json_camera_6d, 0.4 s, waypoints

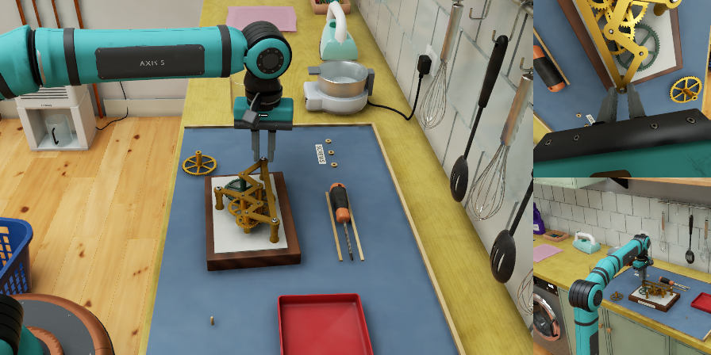R -6 -46 1032, -1 79 61, -100 -3 3, 17. Camera 694, 1 -80 -61
{"arm": {"position": [-0.006, -0.046, 1.032], "rotation": [-0.042, 0.606, -0.794, -0.999, -0.032, 0.028], "gripper": 0.017}}

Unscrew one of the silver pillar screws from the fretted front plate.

{"arm": {"position": [-0.006, -0.047, 1.031], "rotation": [-0.889, 0.272, -0.370, -0.459, -0.544, 0.703], "gripper": 0.017}}
